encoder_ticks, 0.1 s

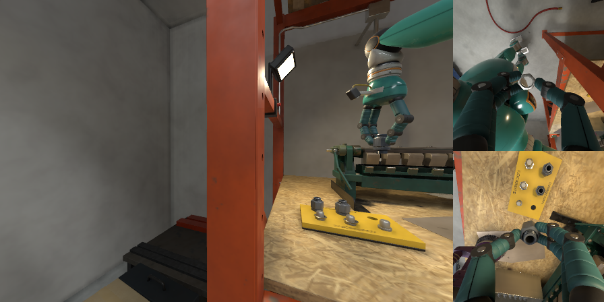R joints 108 58 -83 41 102 -102 8, 591 -389 1131, 1 -1 -100, 100 -4 1, 21, tips 0 -20 145, 12 18 146, -12 19 146. L joints 105 82 -45 125 -42 101 53, 253 180 1208, -9 -19 -98, 88 -47 1, 19, tips 0 18 145, 12 -19 147, -12 -18 146. Torso joints 479. Base. Camera 198 1 1105, 100 1 -1, 1 -100 0
3279,2709,1101,2511,3207,885,2142,21,0,-20,145,12,18,146,-12,19,146,3244,2978,1533,3465,1575,3195,2650,19,0,18,145,12,-19,147,-12,-18,146,479,0,0,2048

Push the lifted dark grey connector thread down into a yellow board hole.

3213,2698,1116,2526,3191,946,2070,6,0,5,134,12,-2,139,-12,-4,136,3245,2978,1534,3465,1575,3196,2650,4,0,13,143,12,-13,145,-12,-17,146,479,0,0,2048
